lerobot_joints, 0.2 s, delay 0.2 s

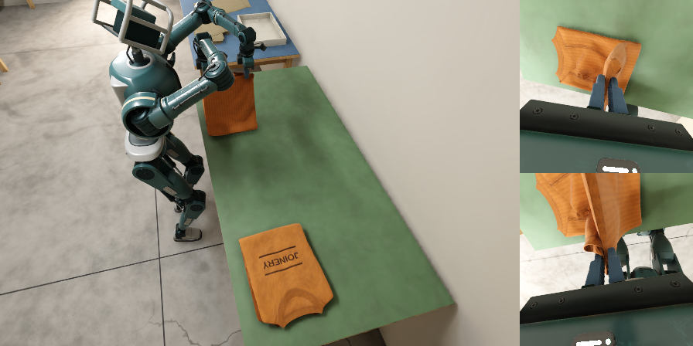R joints 115 -6 -91 98 -67 77 -83, 276 143 1093, -1 11 -99, 11 -99 -11, 8. L joints 113 34 -102 96 106 -95 64, 464 162 1094, -1 11 -99, 8 -99 -11, 8. Torso joints 423. Base. Camera 305 -1077 1943, 12 59 -80, 99 -16 3
{"right_j1.pos": 114.9, "right_j2.pos": -6.5, "right_j3.pos": -90.5, "right_j4.pos": 98.0, "right_j5.pos": -66.8, "right_j6.pos": 77.5, "right_j7.pos": -83.1, "right_grip.pos": 7, "left_j1.pos": 112.6, "left_j2.pos": 34.4, "left_j3.pos": -101.7, "left_j4.pos": 95.8, "left_j5.pos": 106.1, "left_j6.pos": -95.3, "left_j7.pos": 63.9, "left_grip.pos": 7, "t1.pos": 422.9, "forward.pos": 0.0, "left.pos": 0.0, "turn_left.pos": 0.0}

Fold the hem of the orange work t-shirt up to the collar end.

{"right_j1.pos": 114.8, "right_j2.pos": -5.7, "right_j3.pos": -90.6, "right_j4.pos": 98.7, "right_j5.pos": -66.8, "right_j6.pos": 77.5, "right_j7.pos": -83.1, "right_grip.pos": 7, "left_j1.pos": 112.5, "left_j2.pos": 33.8, "left_j3.pos": -101.6, "left_j4.pos": 95.5, "left_j5.pos": 106.1, "left_j6.pos": -95.2, "left_j7.pos": 64.2, "left_grip.pos": 7, "t1.pos": 422.9, "forward.pos": 0.0, "left.pos": 3.2, "turn_left.pos": 0.1}
